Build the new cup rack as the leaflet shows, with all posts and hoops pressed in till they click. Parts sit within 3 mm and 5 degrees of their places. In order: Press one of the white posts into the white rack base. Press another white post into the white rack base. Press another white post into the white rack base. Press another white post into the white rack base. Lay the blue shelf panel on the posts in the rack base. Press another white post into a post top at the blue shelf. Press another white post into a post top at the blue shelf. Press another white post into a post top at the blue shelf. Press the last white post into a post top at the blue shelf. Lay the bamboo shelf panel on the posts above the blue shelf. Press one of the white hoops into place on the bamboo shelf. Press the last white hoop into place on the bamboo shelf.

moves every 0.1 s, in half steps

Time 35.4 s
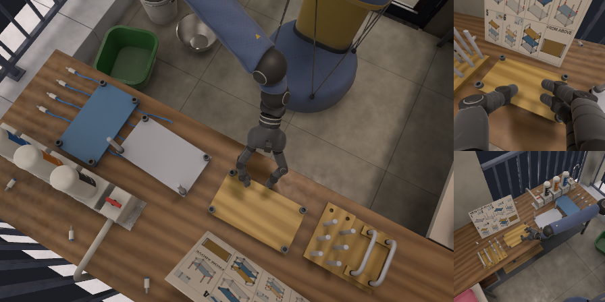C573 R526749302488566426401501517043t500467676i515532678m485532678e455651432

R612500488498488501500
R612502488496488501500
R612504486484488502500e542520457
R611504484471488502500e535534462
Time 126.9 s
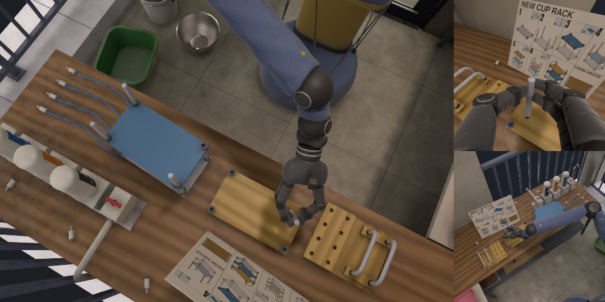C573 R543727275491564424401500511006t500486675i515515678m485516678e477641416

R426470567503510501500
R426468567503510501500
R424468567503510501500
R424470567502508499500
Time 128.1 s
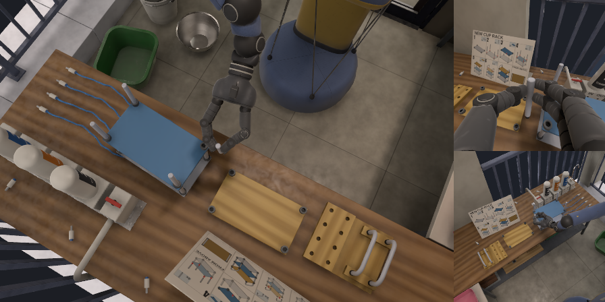C573 R493708319472543414405499531006t500486676i515515678m485515678e438635464

R442498552476508509500
R462510535481506507500
R483518519489502504500
R498514507494500502500
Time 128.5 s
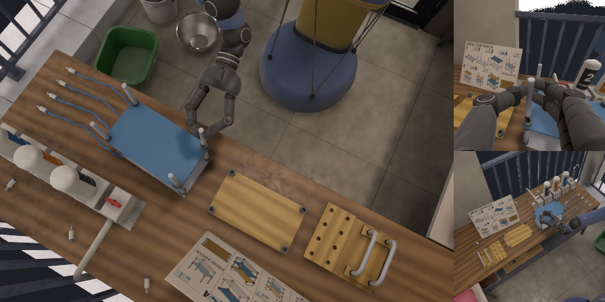C573 R484710327466530411406499535006t500486676i515515678m485515678e430643475

hold
R503498501498500501500
hold
hold
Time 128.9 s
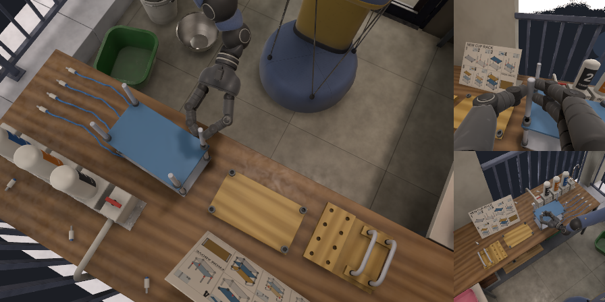C573 R483711327466528410406499535006t500486676i515515678m485515678e430644476

hold
hold
R506496500m500473487
hold
hold
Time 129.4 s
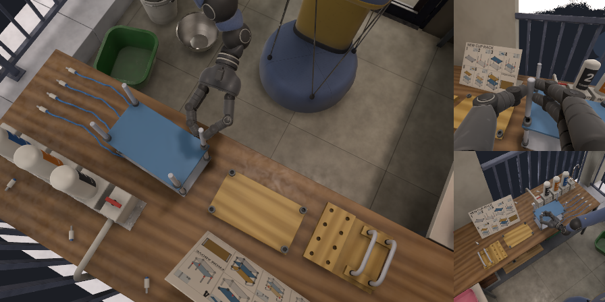C573 R484711327466528410406499535006t500486676i515515678m485515678e430644476

hold
R502500499502500499500
R502504499504500501500
R504508499
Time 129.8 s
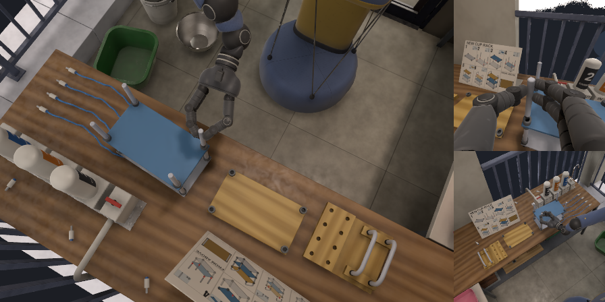C573 R484712327466530411406498535006t500486676i515515678m485515678e430644475

R504510501
R503512501
R503510501
hold
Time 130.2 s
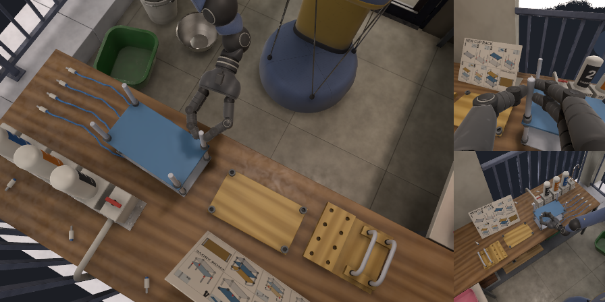C573 R484715327466530411406498535006t500486676i515515678m485515678e430646475

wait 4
R503496501
hold
hold
R503504501
R503512501
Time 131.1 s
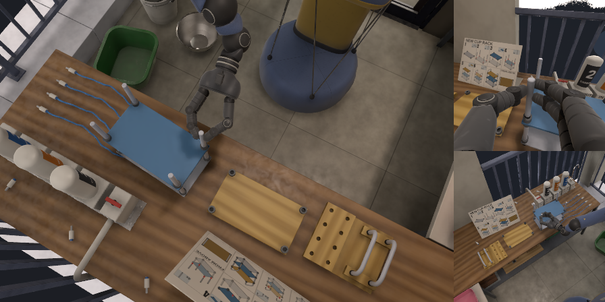C573 R484715327466530411406498535006t500486676i515515678m485515678e430646475

R503518501
R503520501e499506498
R503526501e499508498
R503528501502500499500t500530483i500475488m500475488
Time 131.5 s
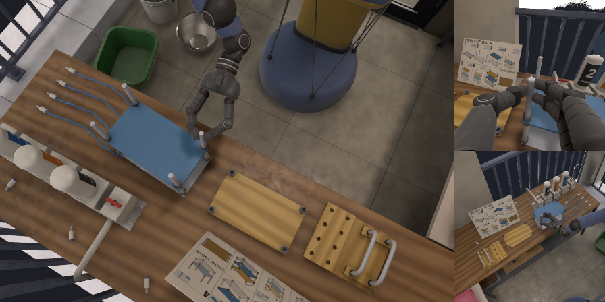C573 R484717327466529411406498535006t500486675i515515678m485515678e430647474

hold
hold
R503510501t500516493i500487495m500487495
R503496501t500500501i500499500m500499500
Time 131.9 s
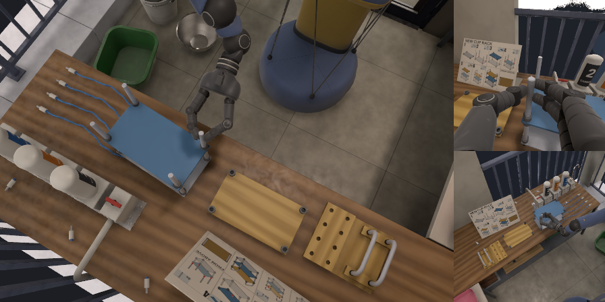C573 R484717327466529411406498535007t500486675i515515678m485516678e430647474

R503496501t500498500i500501500m500501500
Rt500498500i500502500m500502500
R504496501t500497499i500503499m500503499
R506494504t500492500i500508500m500508500
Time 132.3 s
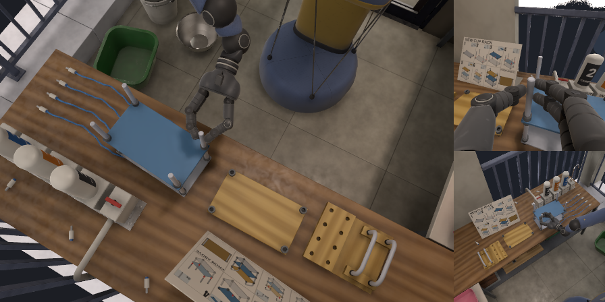C573 R483717327466530411406498535013t500483676i515518678m485518678e430646475

R510494517t500482500i500515500m500516500
R515492529502500499500t500477500i500522500m500522500
R515490529507500495500t500474500i500525500m500525500
R513490523514500493500t500474500i500527500m500526500
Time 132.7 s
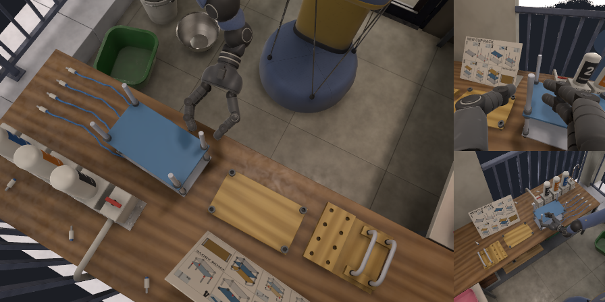C573 R485716332467532411406499535059t500459676i515540678m485540678e429646476

R510490517521502488500t500473500i500527500m500527500
R507490514528504484500t500474500i500527500m500527500
R502486506532504482500t500475500i500523500m500523500
R499482498533504484500t500474500i500526499m500522500
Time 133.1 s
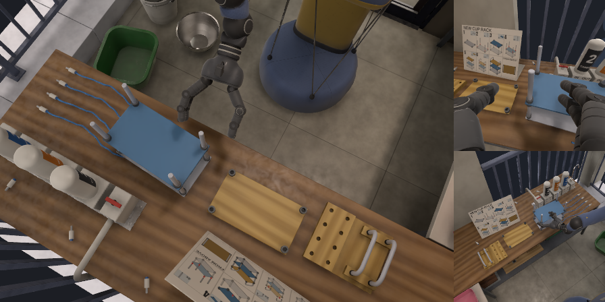C573 R487714335471551419407503536126t500425677i515573679m485574679e432638475

R499484492529504485500t500476496i500526494m500526494
R500488487525504487500t500478491i500525489m500526489
R499490490522504490500t500483490
R500492494514502493500m500509494
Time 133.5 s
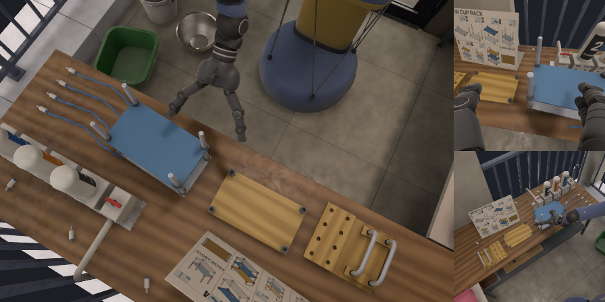C573 R486713333475568431408506539152t500396670i515603670m485604670e436631470

R501494497508502497500t500494496
R500496500504500499500t500500499
hold
hold
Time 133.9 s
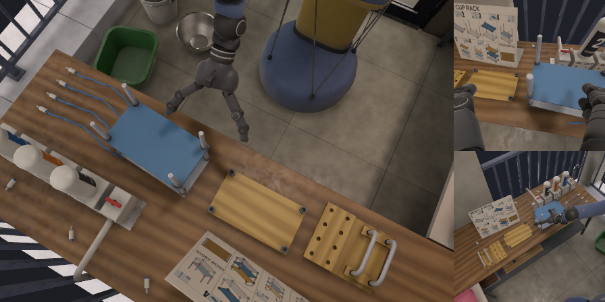C573 R485712332476571433408506540152t500392666i515607668m485606668e437631470

hold
R504498501
R504500501
hold
hold
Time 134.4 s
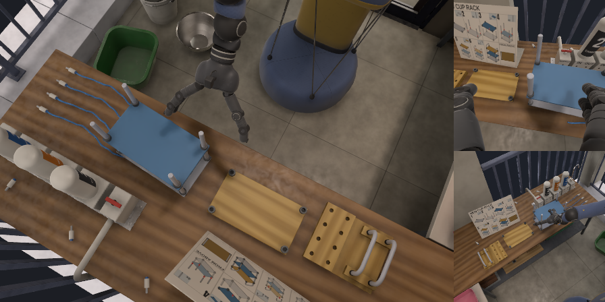C573 R486713332476571433408506540152t500392666i515607668m485606668e437631470

hold
B502500500
B510500500
B520500500
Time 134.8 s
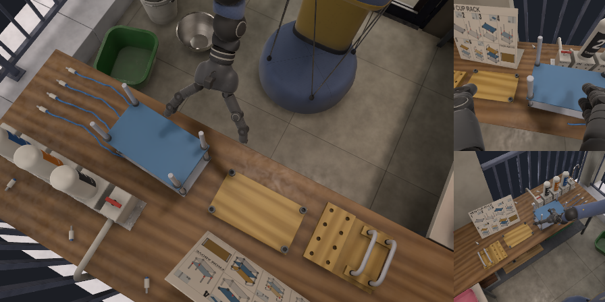C573 R485712330476570433408506540152t500392666i515607668m485606668e436631468

B530500501
B538500501
B543500501
B547500501
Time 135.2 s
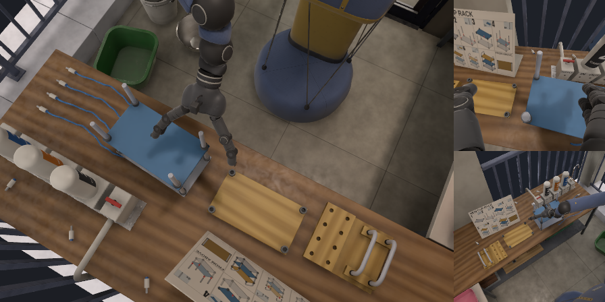C573 R477713314476571433408506539152t500392666i515607668m485606668e429631454

B545500501
B542500501
B536500501
B529500500
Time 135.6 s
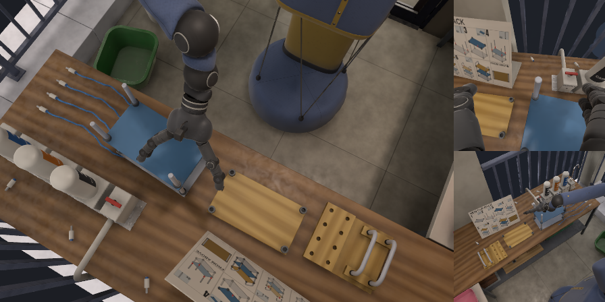C573 R469713299476571433408506539152t500392666i515607668m485606668e420631438

B519500500
B508500500
hold
hold
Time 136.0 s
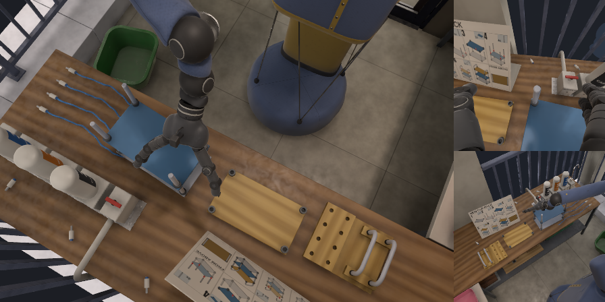C573 R468712297476570433408506539152t500392666i515607668m485606668e418630434

hold
hold
hold
hold
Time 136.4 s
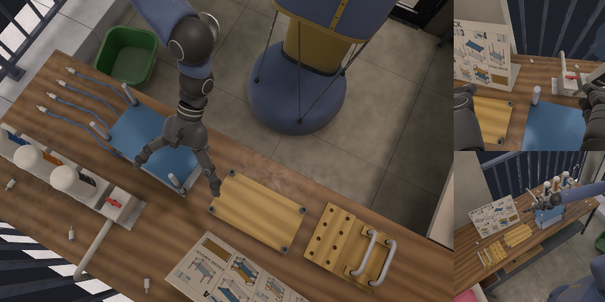C573 R467713296476571433408506539152t500392666i515607668m485606668e418631433

hold
hold
hold
R512500498499504496500
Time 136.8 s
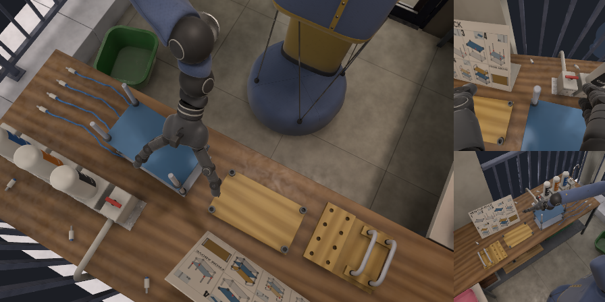C573 R468713296476571433408506539152t500392666i515607668m485606668e418631434

R524504496497508491500
R538508493494514483500
R548508491494518479500
R552510490499520475500
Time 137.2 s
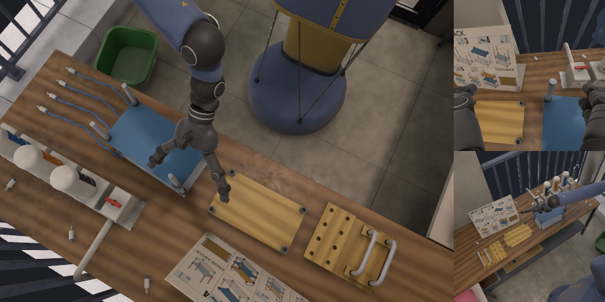C573 R476715294478571433415520549152t500392666i515607668m485606668e420632429

R554510489503522473500
R553512487507522472500
R553510487510522473500e527500456
R551510488512522474500
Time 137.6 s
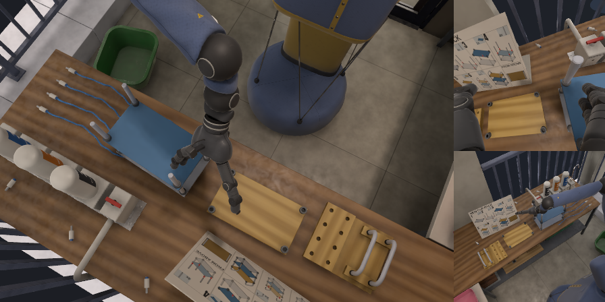C573 R487718292483579441431533564152t500392666i515607668m485606668e425633419

R554510489512524474500
R553512487511524477500
R553514487511524477500
R551516488513526478500
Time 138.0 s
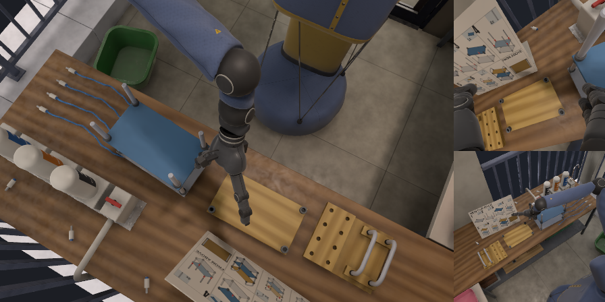C573 R498722289488586450451538578152t500392666i515607668m485606668e432634408

R551516488513526478500e534508454
R549520489512526481500e538494459
R547524490512528481500e543486459
R547524490515528482500e542496457
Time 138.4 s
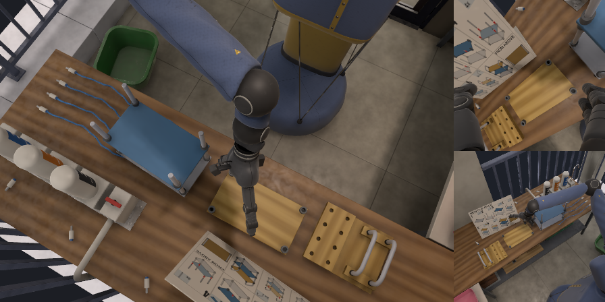C573 R508727287492592461474536590152t500392666i515607668m485606668e441632399

R545528490515528484500e546498456
R541534490514528485500e547494460
R537536491514530486500e548490462
R535538492515530488500e548496462
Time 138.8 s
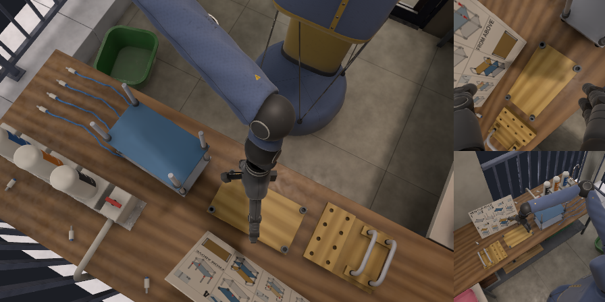C573 R516735284495596473499527596152t500392666i515607668m485606668e451630390

R533540492515530488500e541514460
R527544492516530490500
R521546494516530490500
R520552495516530492500e537532461
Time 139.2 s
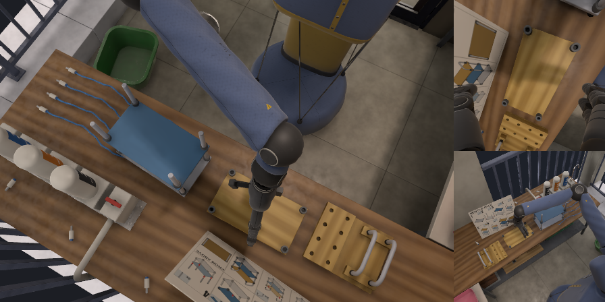C573 R522746283499599486524514596152t500392666i515607668m485606668e459635381

R516550497517532494500e546518462
R514546497516530497500e545518465
R508544497514526497500e538520469
R504534499510520499500e531512478
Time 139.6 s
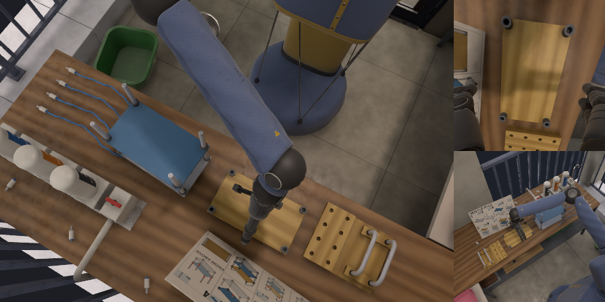C573 R523757282500600498544502590152t500392666i515607668m485606668e468638374

R502522499506514500500e524504485
hold
R503498501500502500500
hold
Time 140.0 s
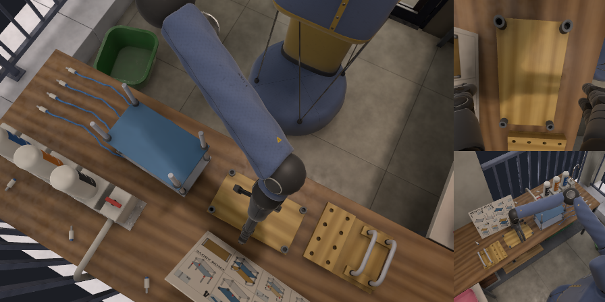C573 R524759283500600500548500588152t500392666i515607668m485606668e471638373

hold
hold
hold
R500498500
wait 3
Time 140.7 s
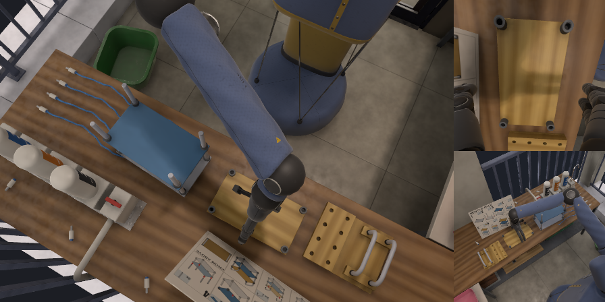C573 R523759282500600500548500588152t500392666i515607668m485606668e471638373

R503510501t500504503i500494504m500495503
R503524501
R503536501503500501500t500504503i500494504m500496503
R503542501t500504503i500495503m500497502
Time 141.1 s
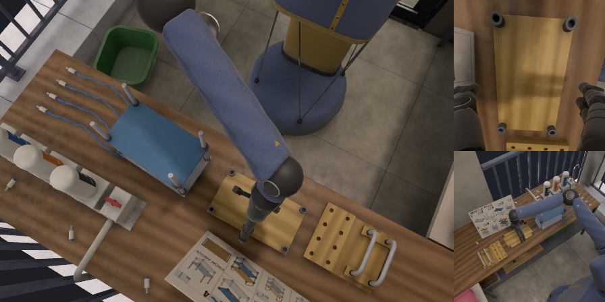C573 R523763282500600500548500588152t500396669i515601671m485602670e471641372

R504542499t500504503i500496503m500497502
R499534496498500501500t500505503i500496503m500497503
R497522492496500501500t500505503i500496502m500497502
R497512492t500504503i500494503m500496503
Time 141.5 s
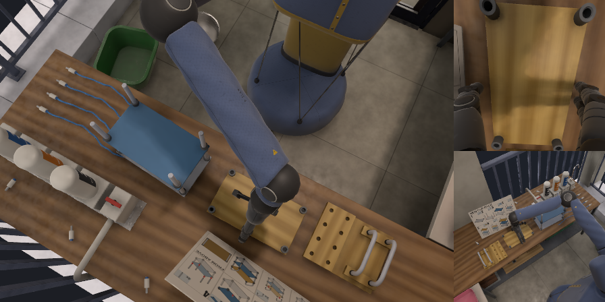C573 R523771281499600500548500588152t500402673i515596675m485599673e471646370

R499504496t500503502i500495503m500494503
R499500498t500504502i500501500m500495503
Rt500504502i500501499m500499500
Rt500503502i500501499m500501500
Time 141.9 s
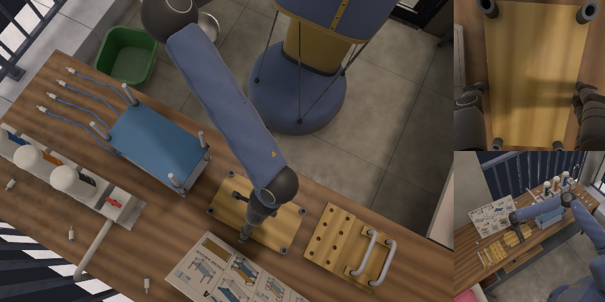C573 R522772281499600500548501588152t500406676i515596675m485596675e472647370

Rt500503501
Rt500503500
Rt500503500
Rt500501500
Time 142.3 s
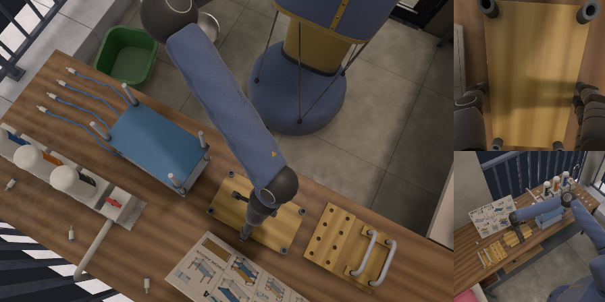C573 R522772281499600499548501588152t500410677i515597675m485597675e471647370

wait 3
Rt500502500
Rt500504500
Rt500504500
Rt500501500m500497501
Rt500506503i500493503m500490504
Rt500515505i500487505m500484506
Rt500524506i500482506m500480507
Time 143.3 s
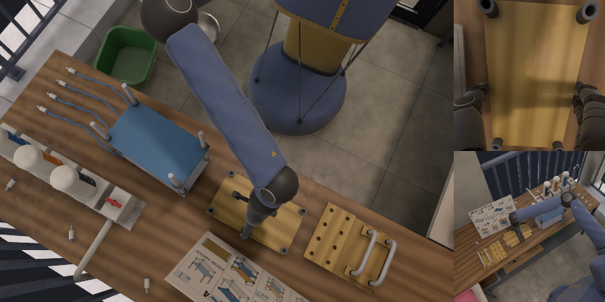C573 R522772281499600499548501588152t500414678i515594676m485594676e471647370

Ri500485505
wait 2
R503484501i500485505
R503466501
R503444503
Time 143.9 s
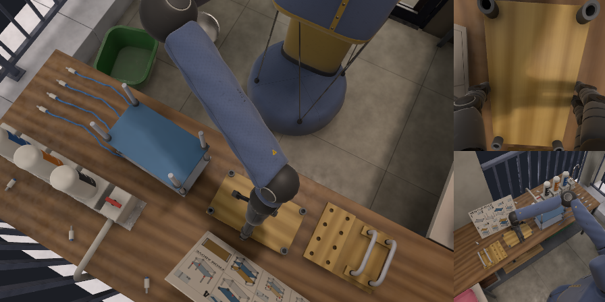C573 R522769281499600499548501588152t500415678i515593676m485593676e471645370

R503426508e504454511
R502408512
R504396518500502500500
R505390520e509426524
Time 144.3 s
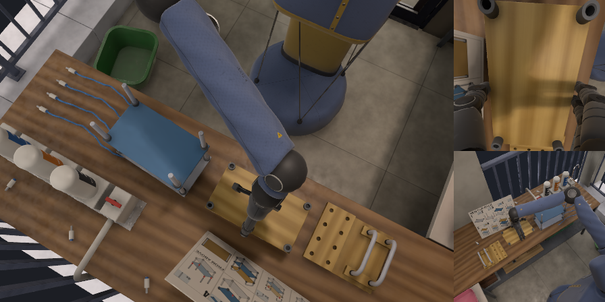C573 R523751283499600499549502587152t500415678i515593676m485593676e470633375

R505390520501502502500e520412527
R505390520e516420528
R503392520502502499500e518420532
R495394523502502499500e520416539
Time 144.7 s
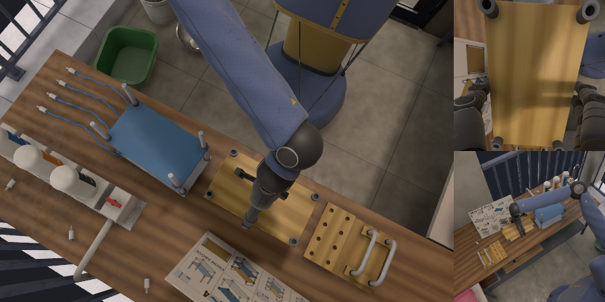C573 R523729287499600499550502587152t500415678i515593676m485594676e473614382

R489394527e511426543
R476398534500502500500e493442545
R462408537e493438551
R444418539502502499500e494432560
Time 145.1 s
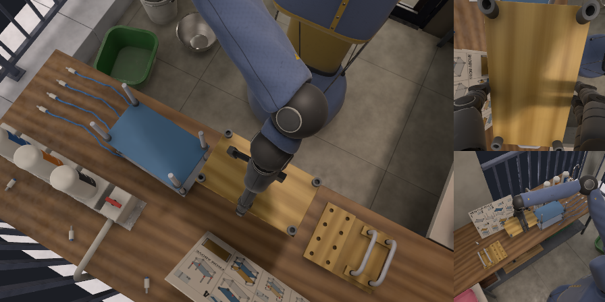C573 R517708294499600498551502586152t500415678i515593676m485593676e472598394

R434432542e481448560
R421448547501502502500e461470558
R412464546501502502500e452484555
R409476543e452492551
